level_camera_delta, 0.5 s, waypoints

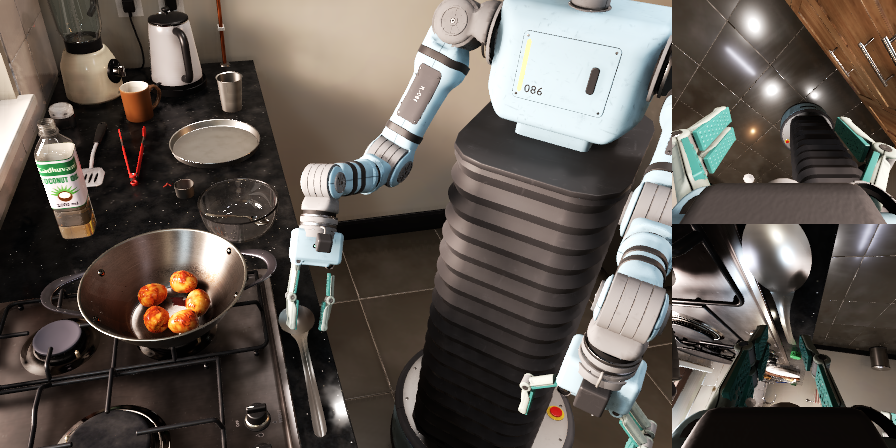R -36 719 683, -10 75 -65, 98 19 8, 40. L 320 676 443, 0 100 0, -84 0 54, 120. Camera 793, 1 61 80, 100 -1 0

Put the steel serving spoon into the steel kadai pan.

R494541487500500500494 L500500500
